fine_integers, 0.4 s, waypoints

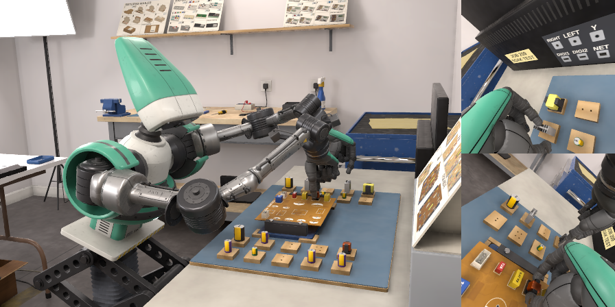R 581 85 911, -1 2 -100, 2 100 2, 9, tips 15 30 124, 16 63 125, 7 45 63, -10 42 56, -22 42 51. L 631 224 941, 3 3 -100, -70 -71 -4, 13, tips 15 -27 124, 15 -67 126, 6 -43 74, -10 -40 66, -22 -39 60. Base. Camera 834 -1153 1282, -37 91 -20, 93 37 -3
58062,8467,91140,-315,-31347,-370,900,1522,2958,12425,1596,6253,12534,652,4463,6318,-1041,4217,5612,-2208,4188,5104,63069,22416,94067,-28763,11723,-229,1254,1480,-2729,12412,1493,-6661,12588,629,-4305,7384,-993,-4037,6604,-2153,-3891,5986,0,0,0

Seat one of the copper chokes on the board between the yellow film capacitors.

58105,8396,91924,-178,-31365,-505,1377,1513,2668,12435,1581,6585,12544,650,4466,6309,-1061,4239,5598,-2155,4145,5130,63082,22398,94033,-28742,11762,-218,1249,1486,-2663,12412,1477,-6594,12581,610,-4319,7315,-994,-4042,6613,-2115,-3898,5918,69,2,1
